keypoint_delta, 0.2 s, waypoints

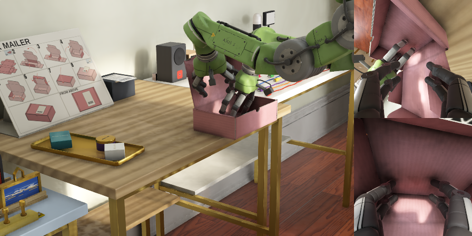R 163 511 1689, -32 93 18, -50 -1 -87, 72, tips 18 -43 147, 18 45 146, -18 43 147, -18 -43 147. L 105 407 1626, 19 77 61, -98 17 9, 54, tips 19 35 147, 18 -35 147, -18 -35 146, -18 35 147. Base. Camera 1316, -1 29 96, 100 3 0

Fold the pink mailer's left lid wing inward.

R503521499494500488509501514t500503501i500496502m500500500r500500500 L498502501497501500506498499t500500500i500499500m500500500r500505500 B500500500
